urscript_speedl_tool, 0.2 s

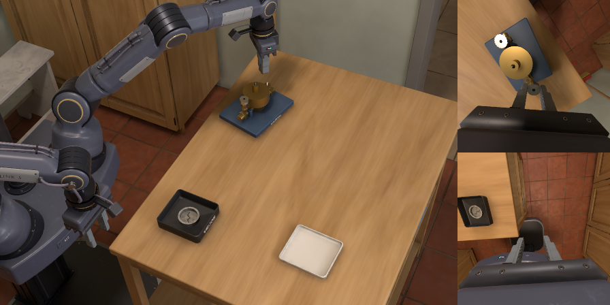R -363 1170 831, 0 100 0, -46 0 -89, 40. L 28 1271 1496, 0 100 0, -29 0 96, 26. Base. Camera 1408, -4 74 67, 100 6 0

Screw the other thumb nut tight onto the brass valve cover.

speedl(in_tool([0.000, 0.000, 0.000, 0.00, 0.00, 0.00]), a=5) # right
rq_move(162) # right
speedl(in_tool([-0.012, -0.055, 0.003, 0.00, 0.00, -0.98]), a=5) # left
rq_move(255) # left
set_base([0.000, 0.000, 0.00])
